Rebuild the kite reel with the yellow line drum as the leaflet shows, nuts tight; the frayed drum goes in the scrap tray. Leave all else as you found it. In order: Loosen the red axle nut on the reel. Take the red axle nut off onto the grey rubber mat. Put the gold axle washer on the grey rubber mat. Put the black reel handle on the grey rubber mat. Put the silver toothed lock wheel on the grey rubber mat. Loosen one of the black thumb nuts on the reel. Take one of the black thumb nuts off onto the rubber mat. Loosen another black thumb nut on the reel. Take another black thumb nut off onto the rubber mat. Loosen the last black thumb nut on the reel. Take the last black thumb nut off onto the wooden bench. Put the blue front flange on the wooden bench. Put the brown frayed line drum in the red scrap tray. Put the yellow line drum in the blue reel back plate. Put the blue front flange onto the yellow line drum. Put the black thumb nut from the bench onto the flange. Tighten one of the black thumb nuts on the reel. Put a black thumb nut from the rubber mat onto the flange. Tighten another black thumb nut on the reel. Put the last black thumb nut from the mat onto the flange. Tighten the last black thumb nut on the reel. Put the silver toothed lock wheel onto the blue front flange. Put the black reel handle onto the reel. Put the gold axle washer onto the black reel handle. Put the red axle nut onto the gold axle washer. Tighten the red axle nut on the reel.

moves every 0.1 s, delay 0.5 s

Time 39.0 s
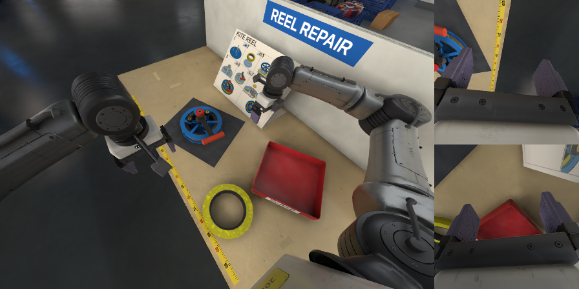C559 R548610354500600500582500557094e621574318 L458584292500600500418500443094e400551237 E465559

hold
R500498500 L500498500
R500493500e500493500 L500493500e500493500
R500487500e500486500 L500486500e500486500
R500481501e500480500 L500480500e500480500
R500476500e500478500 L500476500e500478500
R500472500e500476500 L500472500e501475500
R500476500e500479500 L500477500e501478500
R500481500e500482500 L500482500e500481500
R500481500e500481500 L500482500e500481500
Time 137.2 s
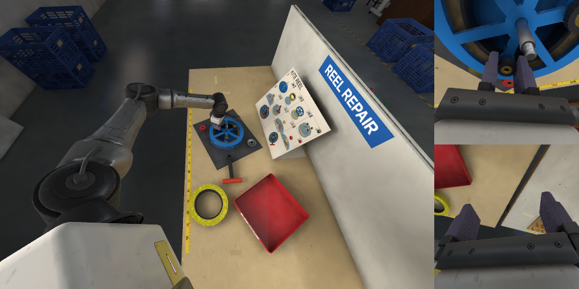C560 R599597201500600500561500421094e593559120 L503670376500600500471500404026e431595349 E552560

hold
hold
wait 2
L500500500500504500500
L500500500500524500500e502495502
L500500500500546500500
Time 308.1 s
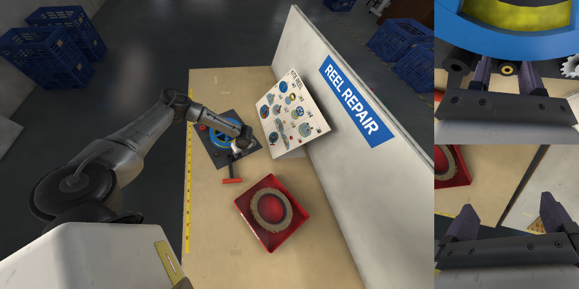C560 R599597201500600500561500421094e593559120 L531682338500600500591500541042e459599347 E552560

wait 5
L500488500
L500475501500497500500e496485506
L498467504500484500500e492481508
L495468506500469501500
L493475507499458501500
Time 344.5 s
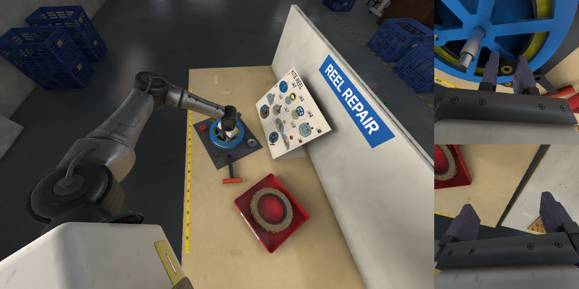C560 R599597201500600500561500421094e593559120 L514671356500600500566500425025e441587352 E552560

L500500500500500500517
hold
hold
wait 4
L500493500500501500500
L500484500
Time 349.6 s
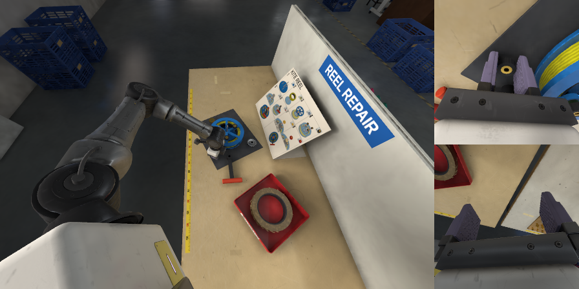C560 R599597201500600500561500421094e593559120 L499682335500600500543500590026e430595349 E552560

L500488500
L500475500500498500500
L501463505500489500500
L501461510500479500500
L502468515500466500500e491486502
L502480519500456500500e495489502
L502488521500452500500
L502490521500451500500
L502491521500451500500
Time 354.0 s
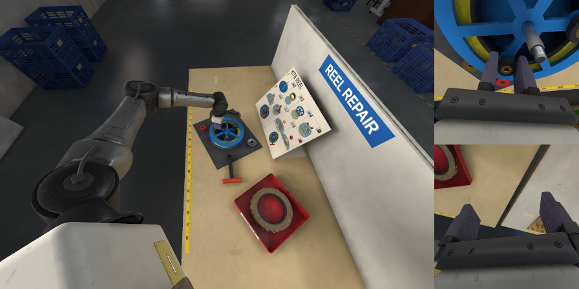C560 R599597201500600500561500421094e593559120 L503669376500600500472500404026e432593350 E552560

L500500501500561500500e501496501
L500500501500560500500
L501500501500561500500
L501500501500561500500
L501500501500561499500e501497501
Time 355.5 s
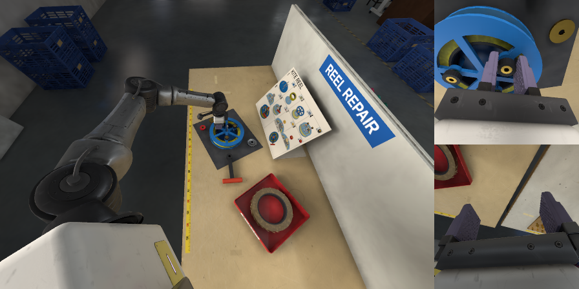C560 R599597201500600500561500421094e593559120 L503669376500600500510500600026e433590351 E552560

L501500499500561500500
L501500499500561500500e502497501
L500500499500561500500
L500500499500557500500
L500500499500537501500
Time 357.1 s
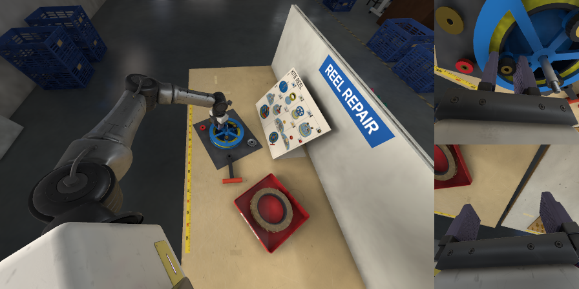C560 R599597201500600500561500421094e593559120 L503670376500600500567500426032e433588351 E552560

L500500500500453500500e500499500
L500500500500441500500
L500500500500439500500
L500501500500439500500
L500500500500439500500e500501500
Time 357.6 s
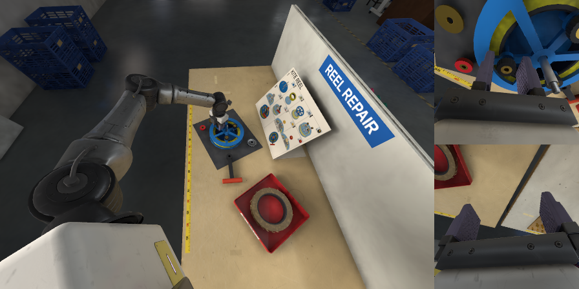C560 R599597201500600500561500421094e593559120 L503670376500600500571500430036e433588351 E552560

L500500500500439500500
L500499500500438500500
L499500499499439500500e500501500
L500500499499439500500
L501500500500439500500
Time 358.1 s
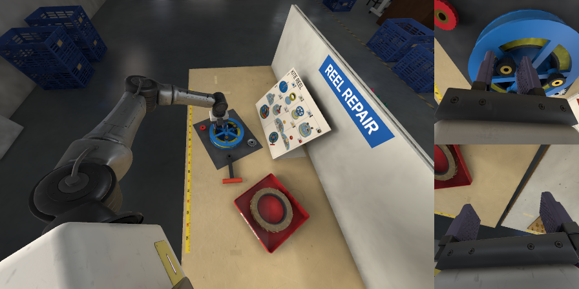C560 R599597200500600500561500421094e593559120 L503670376500600500593500538036e433589351 E552560

L500500500500439501500
L500500500500439500500e500501500
L500501500500439500500
L500500501500438500500
L500500500500439500500
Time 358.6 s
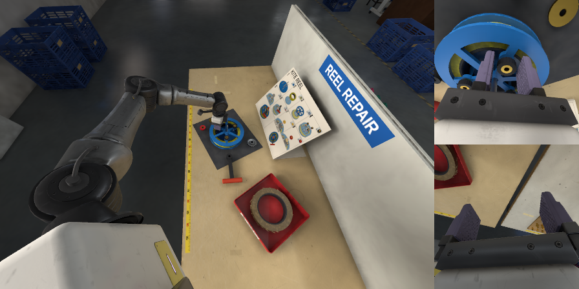C560 R599597201500600500561500421094e593559120 L503670376500600500508500600036e433590351 E552560

L500500500500439500500e500500500
L500500500500439500500
L500500500500439500500
L500500499500439500500
L500500499500439500500e500501500
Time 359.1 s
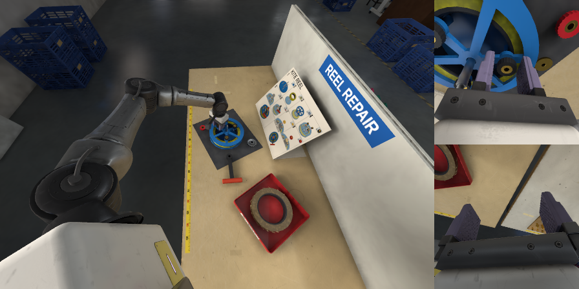C560 R599597201500600500561500421094e593559120 L503670376500600500414500552036e432591350 E552560

L500500500500439500500
L500500501500439500500
L500500500500442500500
L500500500500463500500
L500500500500486500500
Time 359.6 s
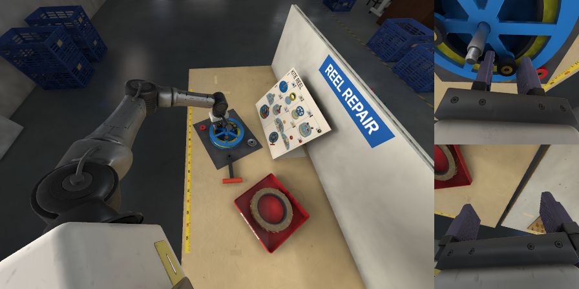C560 R599597200500600500561500421094e593559120 L503670376500600500415500447036e432592350 E552560

hold
hold
L500500500500500500463
hold
hold
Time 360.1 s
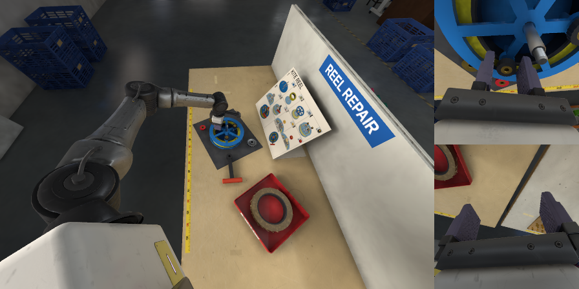C560 R599597201500600500561500421094e593559120 L503670376500600500476500403036e432593350 E552560

hold
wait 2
L500500500500504500500
L500500500500525500500e501496501
L500500500500547500500
L500500500500558500500
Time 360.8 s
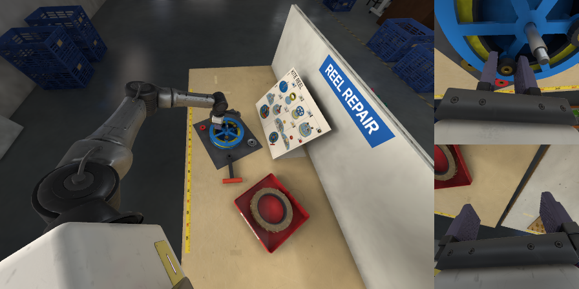C560 R599597201500600500561500421094e593559120 L503670376500600500476500403027e432593350 E552560

L500500500500560500500
L500500500500561500500e501496501
L500500500500561500500
L500500500500561500500
L500500500500561500500
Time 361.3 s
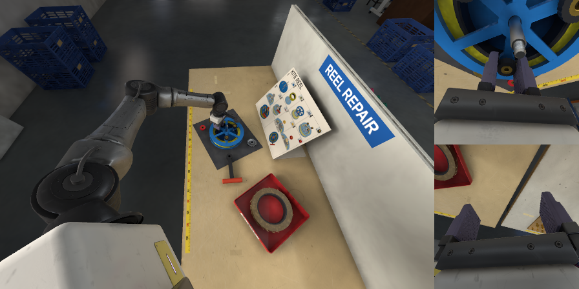C560 R599597201500600500561500421094e593559120 L503670376500600500437500423027e432592350 E552560

L501500500500561500500e502496501
L501500500500560500500
L501500500500560500500
L501500500500561500500
L501500500499561500500e501497501
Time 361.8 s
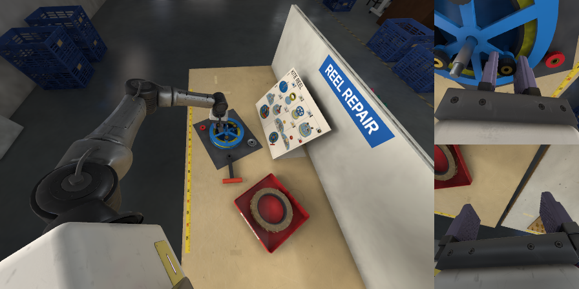C560 R599597201500600500561500421094e593559120 L503670376500600500402500521027e432592350 E552560

L501500500499561500500
L501500500500561500500
L501500500500561500500
L501500500499561500500e503496501
L501500500500561500500
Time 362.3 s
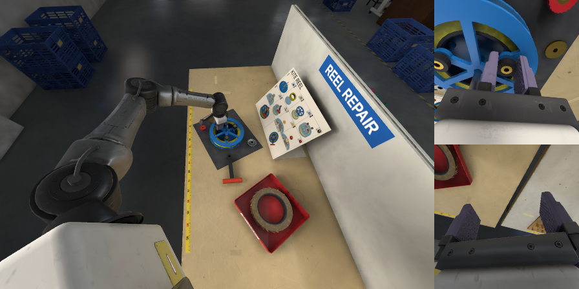C560 R599597201500600500561500421094e593559120 L503670376500600500474500597027e433591351 E552560

L501500500500560500500
L501500500499560500500
L501500500500561500500
L500500500500561500500e502496501
L500500500500561500500
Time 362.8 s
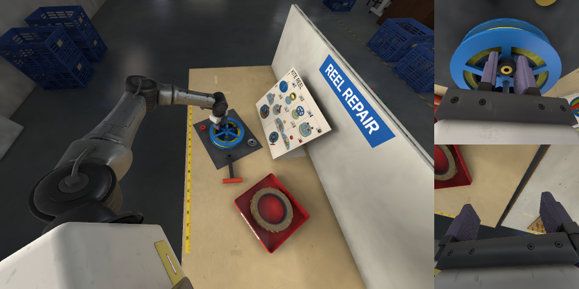C560 R599597201500600500561500421094e593559120 L503670376500600500581500559027e433589351 E552560

L500500500500557500500
L500500500500537500500
L500500500500514500500
hold
hold
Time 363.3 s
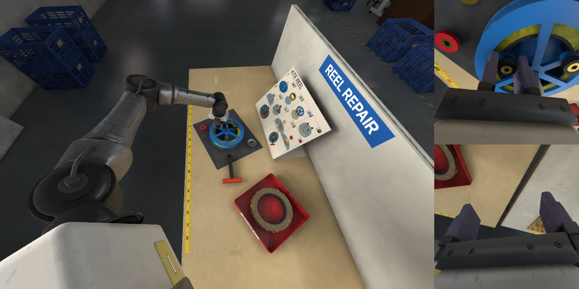C560 R599597201500600500561500421094e593559120 L503670376500600500594500465027e433588351 E552560

L500500500500500500510
L500500500500500500509
hold
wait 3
L500500500500496500500
L500500500500476500500
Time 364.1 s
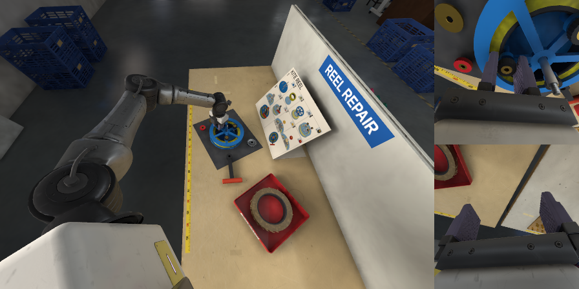C560 R599597201500600500561500421094e593559120 L503670376500600500570500429027e434588351 E552560

L500500500500454500500
L500500500500442500500e499499500
L500500500500439500500
L500500500500439500500
L500500500500439500500
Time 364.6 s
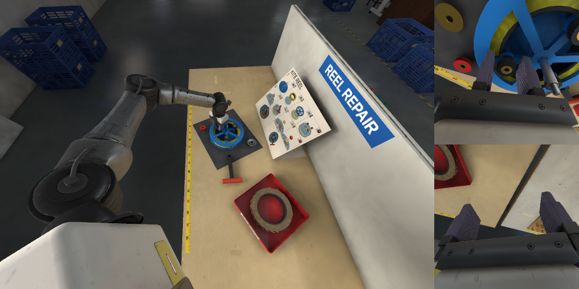C560 R599597201500600500561500421094e593559120 L503670376500600500572500430036e434588351 E552560

L500500499500439501500e501500500
L500500500500439500500
L501500500500439500500
L499501500500439500500
L500500500500439500500e500500500
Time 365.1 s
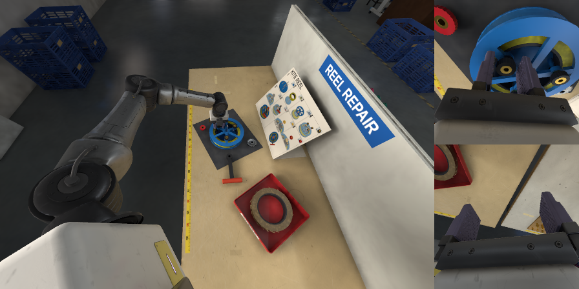C560 R599597201500600500561500421094e593559120 L503670376500600500598500520036e433589351 E552560

L500499500500439500500
L500499500500440500500
L500500500500440500500
L500501500500439500500e501500500
L500500500500439500500
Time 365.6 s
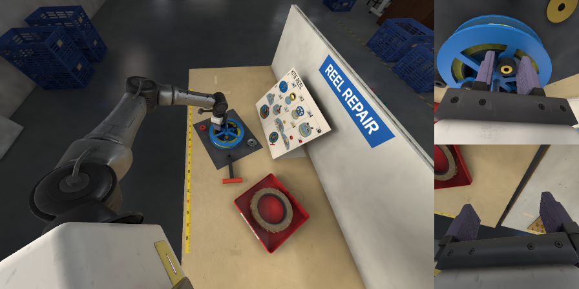C560 R599597201500600500561500421094e593559120 L503670376500600500527500596036e433590351 E552560

L501499500500439500500
L500501500500439500500
L500500500500439500500
L499500500500440500500e499501500
L500500500500440500500
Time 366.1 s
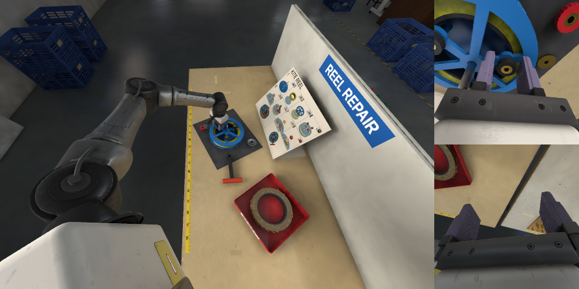C560 R599597201500600500561500421094e593559120 L503670376500600500420500560036e433590351 E552560

L500500500500439500500
L500500499500439500500
L500500500501443500500e498501499
L500500500501463500500
L500499500500486500500
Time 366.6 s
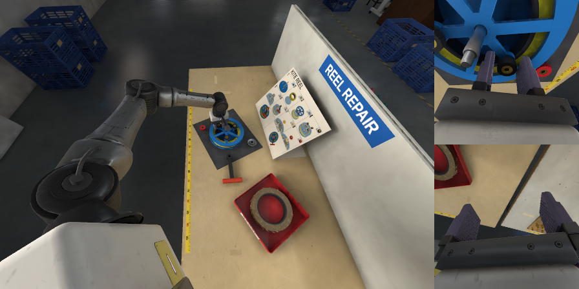C560 R599597201500600500561500421094e593559120 L503670376500600500410500456036e432592350 E552560

L500500500
hold
L500500500500500500464
L500500500
hold
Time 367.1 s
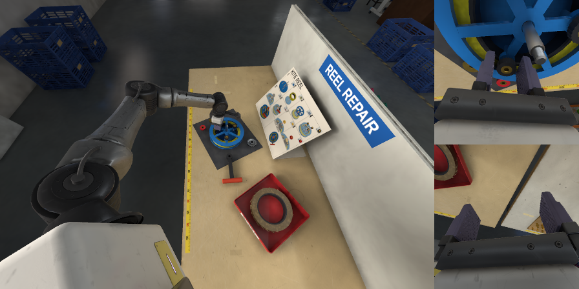C560 R599597201500600500561500421094e593559120 L503670376500600500474500403036e432593350 E552560

hold
hold
hold
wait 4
L500500500500504500500
L500500500500524500500
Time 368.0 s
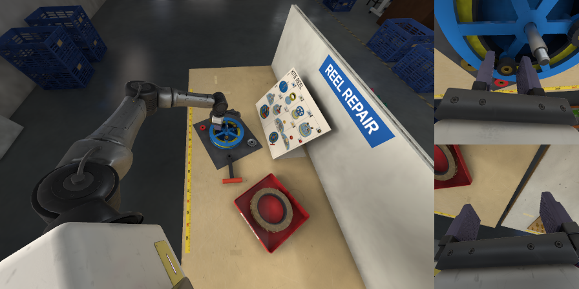C560 R599597201500600500561500421094e593559120 L503670376500600500476500403036e432593350 E552560

L500500500500546500500
L500500500500558500500e501496501
L500500500500560500500
L500500500500561500500
L500500500500561500500
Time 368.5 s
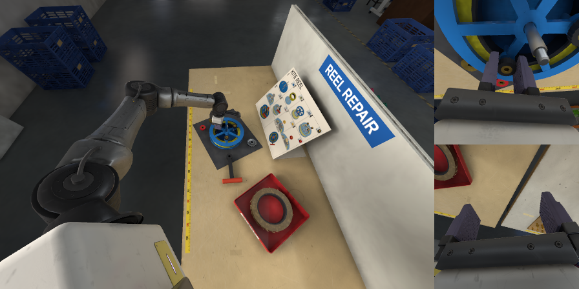C560 R599597201500600500561500421094e593559120 L503670376500600500474500403025e432593350 E552560

L500500500500560500500e503496502
L500500500500560500500
L500500500500560500500
L500500500500560500500
L500500500499560500500
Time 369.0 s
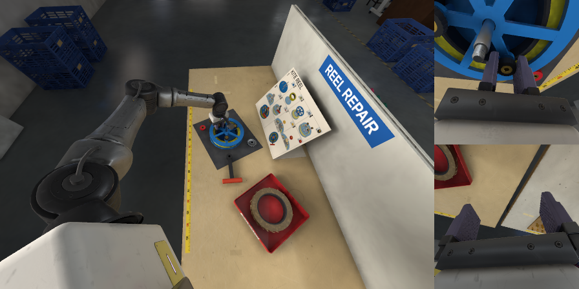C560 R599597201500600500561500421094e593559120 L503670376500600500403500477025e432592350 E552560

L501500500499560500500e502496501
L501500500500561500500
L501500500500561500500
L500500500500560500500
L500500500500560500500e501496501
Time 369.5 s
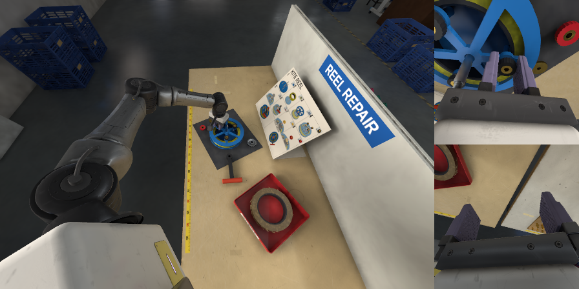C560 R599597201500600500561500421094e593559120 L503670376500600500426500567025e432591351 E552560

L500500500500560500500
L501500500500561500500
L501500500500560500500
L500500500499560500500
L500500500499561500500e502496501
